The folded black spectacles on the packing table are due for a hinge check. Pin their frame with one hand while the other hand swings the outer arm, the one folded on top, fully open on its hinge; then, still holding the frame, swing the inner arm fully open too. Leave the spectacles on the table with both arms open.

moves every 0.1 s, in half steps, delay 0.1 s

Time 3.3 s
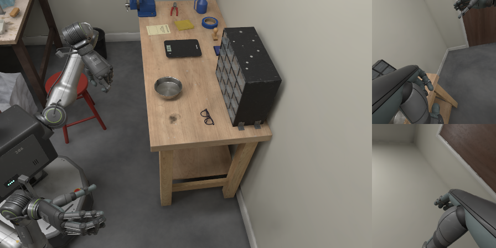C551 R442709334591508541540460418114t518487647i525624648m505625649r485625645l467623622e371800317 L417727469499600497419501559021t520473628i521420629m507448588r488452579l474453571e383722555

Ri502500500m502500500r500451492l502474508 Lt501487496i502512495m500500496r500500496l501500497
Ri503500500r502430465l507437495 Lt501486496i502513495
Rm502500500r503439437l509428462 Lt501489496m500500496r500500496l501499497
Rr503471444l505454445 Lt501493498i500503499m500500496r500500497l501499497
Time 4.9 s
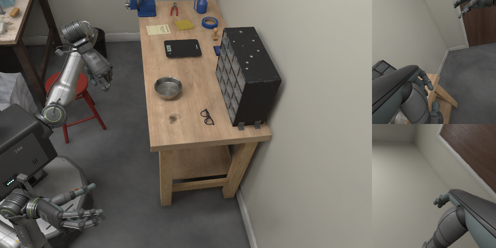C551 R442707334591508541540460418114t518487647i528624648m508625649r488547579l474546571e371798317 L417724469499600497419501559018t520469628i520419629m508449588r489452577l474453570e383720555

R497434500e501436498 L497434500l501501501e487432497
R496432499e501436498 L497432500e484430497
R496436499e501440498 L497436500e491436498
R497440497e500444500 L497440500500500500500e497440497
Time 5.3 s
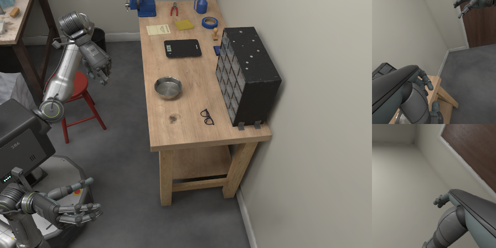C551 R442697334591508541540460418114t518487647i528624648m508625649r488547579l474546571e371788316 L417715469499600497419501559018t520469628i520419629m508449589r489453579l475454571e381710555

R498440499e502444501 L498440499e498442499
R497442500e500446503 L498442499e504446498
R497440500e500446503 L496442499e503444500
R496444499e500448503 L496444499e507448501
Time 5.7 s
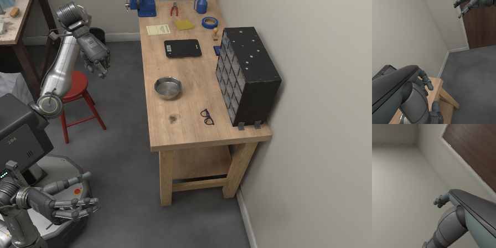C551 R442688333591508541540460418114t518487647i528624648m508625649r488547579l474546571e371779316 L417705469498600497419500559018t520469628i520419629m508449589r489453579l475454571e379701555

R497442500e500446503 L496442499e503444500
R496444499e500448503 L496442499e506446500
R496442499e500446503 L497440500e504444498
R496444499e500448503 L497444500e508446499
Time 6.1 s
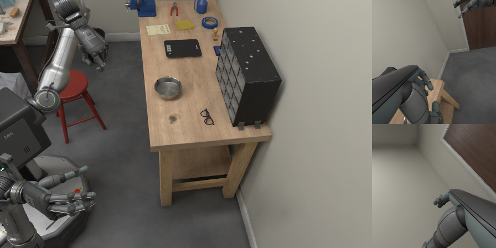C551 R442679333591508541540460418114t518487647i528624648m508625649r488547579l474546571e371770316 L417697469498600497419500559018t520469628i520419629m508449589r489453579l475454571e379692555

R497442500e500446503 L497442500e506446500
R497442500e500446503 L497442500e506444500
R497442500e500446503 L496442499e506444500
R496440499e500444503 L496442499e504444498
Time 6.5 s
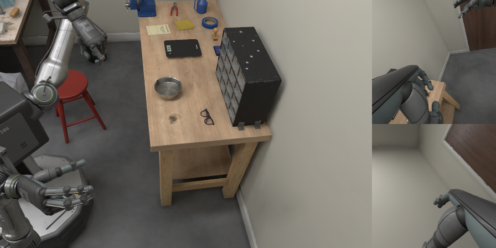C551 R442670334591508541540460418114t518487647i528624648m508625649r488547579l474546571e371761316 L417688469498600497419500559018t520469628i520419629m508449589r489453579l475454571e379683555

R496444499e500448503 L496444499e508446499
R496442499e500446503 L498442499e508446499
R497442500e500446503 L497442500e508444499
R497442500e500446503 L497442500e508446499
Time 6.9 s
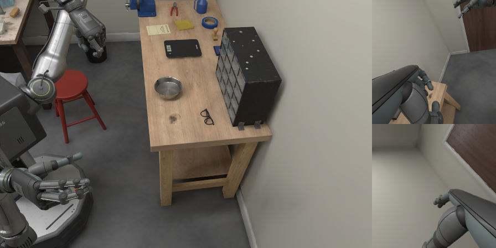C551 R442661333591508540540460418114t518487647i528624648m508625649r488547579l474546571e371752316 L417679469498600497419500559018t520469628i520419629m508449589r489453579l475454571e380674555

R497448500e499452504 L496448499e516452500
R496456499e499462507 L496458499e530464502
R496470499 L496470499e527476502
hold
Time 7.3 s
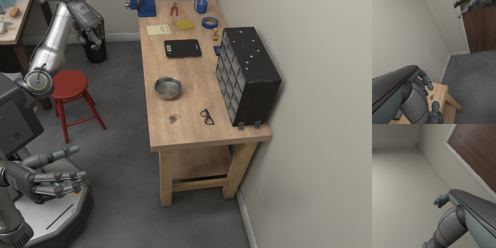C551 R442653334591508540540460418114t518487647i528624648m508625649r488547579l474546571e371744316 L417671469498600497419501559018t520469628i520419629m508449589r489453579l475454571e381667555

hold
hold
hold
L497496500
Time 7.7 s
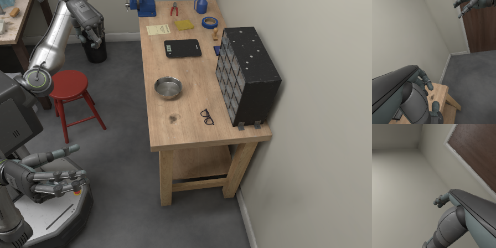C551 R442653333591508540540460418114t518487647i528624648m508625649r488547579l474546571e371743317 L417670469498600497419500559018t520469628i520419629m508449589r489453579l475454571e383665555

hold
L498498499500500503500
L497500497
L497502495500500506500
